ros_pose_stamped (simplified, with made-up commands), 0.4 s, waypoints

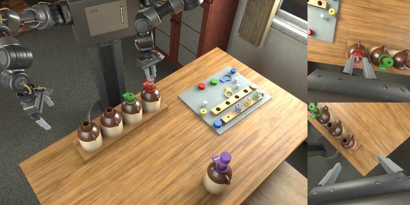R 602 -394 389, 6 25 -97, 97 -26 0, 110. L 449 113 279, 21 5 -98, 24 -97 0, 26. Base. Camera 1370 -266 1234, -60 26 -76, 39 92 0
right_pose: {position: {x: 0.6016, y: -0.3943, z: 0.3893}, orientation: {x: -0.786, y: -0.605, z: -0.102, w: 0.079}}
right_gripper: {position: 0.1100}
left_pose: {position: {x: 0.4488, y: 0.1129, z: 0.2791}, orientation: {x: -0.987, y: -0.120, z: -0.107, w: 0.014}}
left_gripper: {position: 0.0258}
base: {forward: 0.0000, left: 0.0000, turn_left: 0.000}

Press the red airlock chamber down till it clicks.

right_pose: {position: {x: 0.6017, y: -0.3943, z: 0.3892}, orientation: {x: -0.786, y: -0.605, z: -0.102, w: 0.079}}
left_pose: {position: {x: 0.4485, y: 0.1130, z: 0.2618}, orientation: {x: -0.987, y: -0.120, z: -0.108, w: 0.013}}
